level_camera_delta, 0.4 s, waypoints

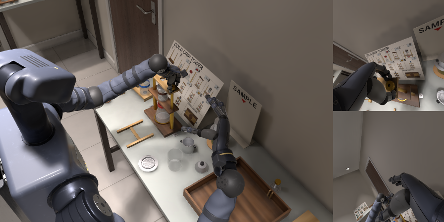R 90 681 627, -70 5 71, 63 -43 65, 96, tips 15 -12 123, 21 106 124, 4 106 125, -13 107 122, -28 104 102. L 28 947 1040, 0 100 0, -45 0 -90, 34, tips 16 -22 124, 24 -71 125, 6 -71 125, -10 -41 67, -21 -39 60. Base. Camera 1251, 0 73 68, 100 0 0

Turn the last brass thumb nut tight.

R500499500 L498500497500501500499t500498500i500501500m500502500r500500500l500500499 B500500500
